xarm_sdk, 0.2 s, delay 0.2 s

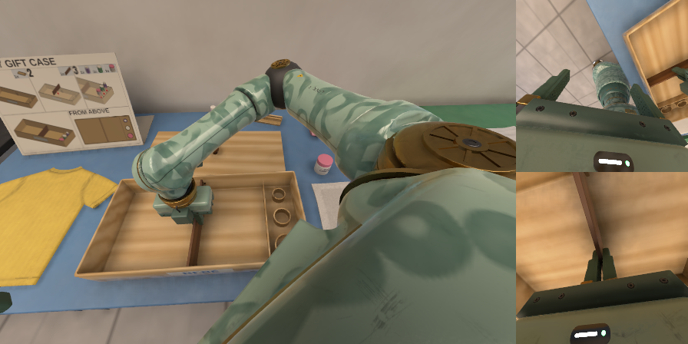R 393 -94 43, -1 0 -100, -70 -71 0, 5. L 380 198 233, 1 0 -100, -1 -100 0, 110. Base. Head -48 52. Camera 148 -56 489, 41 -46 -79, -74 -67 0
right.set_servo_cartesian([392.6, -94.2, 43.4, 179.8, 0.5, -44.6])
right.set_gripper_position(40)
left.set_servo_cartesian([380.3, 198.2, 232.6, -180.0, -0.4, -0.5])
left.set_gripper_position(850)
base.move(0.0, 0.0, 0.0)
head.move(-48.0, 52.0)

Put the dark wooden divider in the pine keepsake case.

right.set_servo_cartesian([392.3, -94.7, 33.5, 179.8, 0.5, -44.7])
right.set_gripper_position(0)
left.set_servo_cartesian([380.5, 198.0, 232.4, -180.0, -0.4, -0.5])
base.move(0.0, -0.1, 0.0)
head.move(-47.9, 52.1)
